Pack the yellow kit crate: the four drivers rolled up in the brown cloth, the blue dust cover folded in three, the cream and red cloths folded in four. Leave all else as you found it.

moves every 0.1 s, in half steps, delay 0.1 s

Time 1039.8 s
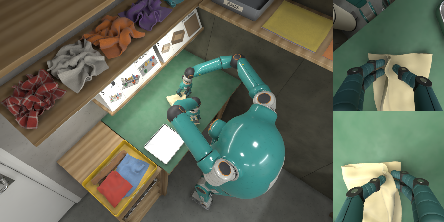C560 R537853491490599496595511529014t500484645i512515646m488515646e612767494 L549854438503600501404503472018t500519646i512483646m488483647e517747389

R503500500502500494500m500504500 L503500502499496504500t500502500
hold
hold
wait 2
L500502500
L500504500
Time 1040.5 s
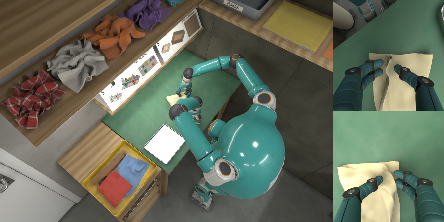C560 R537853491493600498595507529024t500479645i512520646m488520646e610767494 L550854438500600500405500470023t500521645i512480647m488480647e520746391

L501506498
hold
L500504500
L500506500
hold
hold
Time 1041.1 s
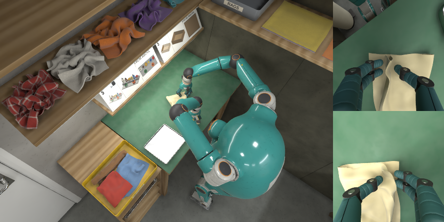C560 R538853491493600498595507529024t500479645i512520646m488520646e610767494 L550855438500600500405500470023t500521645i512480646m488480647e520747391

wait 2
R503500502t500497500i500503500m500503500 L498504499t500502500i500497500m500497499
R505500504t500495500i500505500m500505500 L497504498t500505500i500495500m500495499
R508500503t500494500i500505500m500506500 L494504498i500494500m500495500
R506498502 Lt500508501i500492500m500495500
R506500502t500495500i500505500m500505500 L494504498t500508502i500493501m500498501
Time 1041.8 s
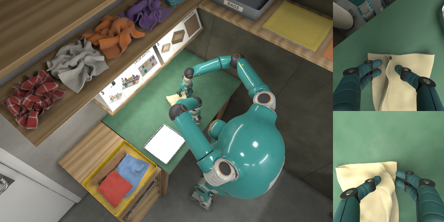C560 R539853491493600498595507529033t500474645i512525646m488524646e611767494 L549855438500600500404500470028t500523644i512478646m488476646e519747391

R506502502t500496500m500505500 Lt500510502i500492501m500496501
R508504506t500496500i500504500 L494504498i500493501
R509504509 L494504498t500511501i500492500m500495500
R510502510 L492504497t500511501m500495500
R510502510 Lt500512501i500493500m500493500
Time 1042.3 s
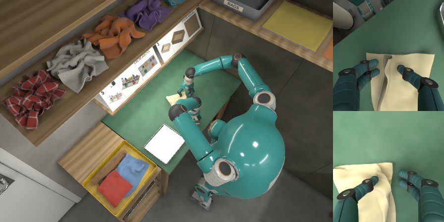C560 R541853493493600498595507529044t500469645i512529646m488530647e613767495 L548855438500600500405501470041t500529645i512469646m488472647e519747390

R510502510 L494504498m500494500
R510502510 L494504498t500510500m500494500
R509500511 L495502496i500500501m500495500
R509500511 L497498498t500497500i500503500m500503500
R509500509 L498492499t500485498i500510499m500510499
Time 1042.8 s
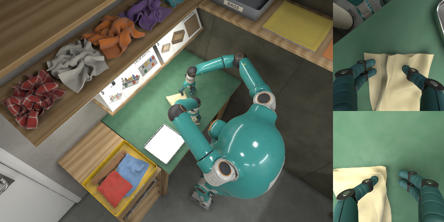C560 R544854495493600497595507529044t500469645i512530646m488530647e616766495 L547855437500600500405500470058t500540645i512463647m488465646e518746390

R507498507 L498486499t500476495i500515497m500517497
R505492506 L496482499t500480495i500514497m500515497
R505490504 L496482499t500508502i500496501m500493501
R502492501 Li500491502
L500496500
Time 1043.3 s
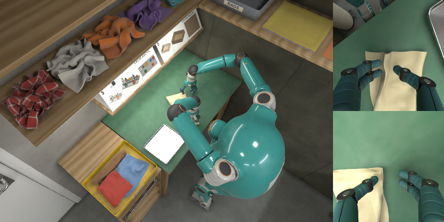C560 R545852497493600498595507529044t500469645i512530646m488530647e618765496 L546851437500600500405500470031t500523644i512475645m488476645e517744388

hold
Lt500502500
Lt500499500i500501500m500501500
Li500501500
Lt500496500i500504500m500504500
L498502499t500495499
L497502498t500496500m500503500
Lt500496499i500502499m500503499
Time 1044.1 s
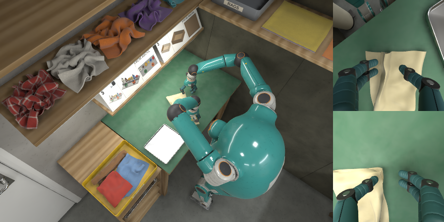C560 R545852497493600498595507529044t500469645i512530646m488530647e618765496 L546851437500600500405500470044t500531646i512470647m488470647e517743388

L498502499t500491498i500507499m500507499
L498502499499500502500t500496500i500505500m500505500
L498502499t500496501
L500504500501500498500i500503501m500504501
L500508500t500497500i500502500m500502500
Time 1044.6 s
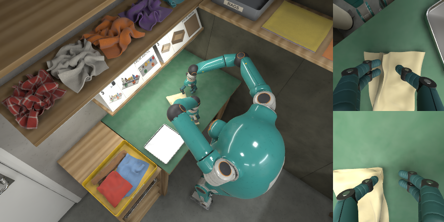C560 R545852497493600497595507529044t500469645i512530646m488530647e618765496 L546851437500600500405500470031t500524645i512476646m488476646e517743388

L498510499501500496500t500490497i500508498m500508498
L500510500t500497499i500502499m500502499
L500508500t500495498i500504499m500505499
L500506500501500498500t500504501i500499501m500499501
hold
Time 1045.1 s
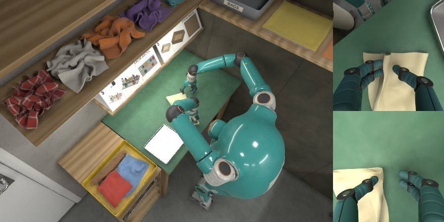C560 R545852497493600497595507529044t500469645i512530646m488530647e618765496 L546853437502600500405502470020t500518644i512481645m488481645e516746388

Lt500504502
hold
hold
R500500500502500497500
R497502500503500492500 L498500499
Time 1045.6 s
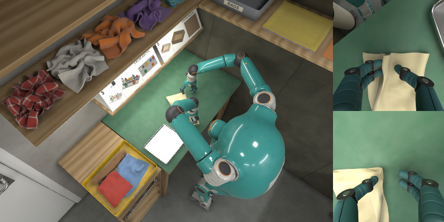C560 R545852497493600498595507529044t500469645i512530646m488530647e618765496 L546854437503600501405503470024t500522646i512480646m488481646e515746388

R497502500504500488500 L496500499499500502500
R497504500506500485500 L496502499
R498502503504500488500 L498502499499500502500
R498502506503500492500 L500502500500500503500
R501504508 L500500500499500504500
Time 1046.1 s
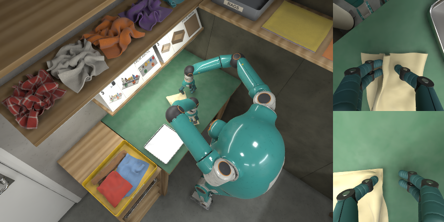C560 R545853498504600501596496529044t500469645i512530646m488530647e612766494 L545854436502600500405502470024t500522646i512480646m488480646e516746388

R501504508
R501502508
R501502506 L500502500
hold
Rt500500501
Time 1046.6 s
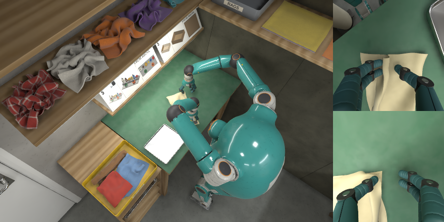C560 R545853500505600502595495529044t500469645i512530646m488530647e611766494 L545854436500600500405500470024t500522646i512480646m488480646e517746388

R502500501
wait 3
R500502500t500501500 L500502500
R500504500
R500506500 L500504500
R500506500t500501499 L500504500
R502506501500500497500 L500506500
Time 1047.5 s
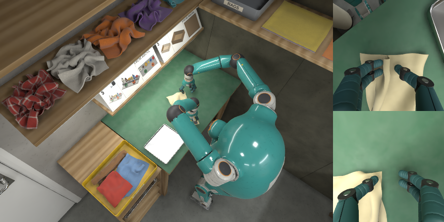C560 R545853500504600502595495529044t500469646i512530646m488530647e611766494 L545854436500600500405500470024t500522646i512480646m488480646e517746388

R502506501
Li500500501
Lt500499500
hold
Rt500500501 Lm500499501
Lt500501500i500498501m500497501
L502506501i500497501m500496501
L503506502t500504500i500495501m500494501
L506506502i500494501m500493501
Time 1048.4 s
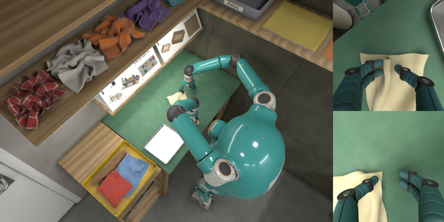C560 R545854500505600502595495529044t500469645i512530646m488530647e611766494 L545855436500600500405500470025t500522646i512480646m488480647e517746389

L506504502t500505500i500492501m500492501
L506504502t500506500i500490501m500490501
R502504501 L506506502t500506500i500489501m500490501
R502502501 L506504502t500506500i500488501m500489500
R502500501 L506504502t500507500i500487501m500488500
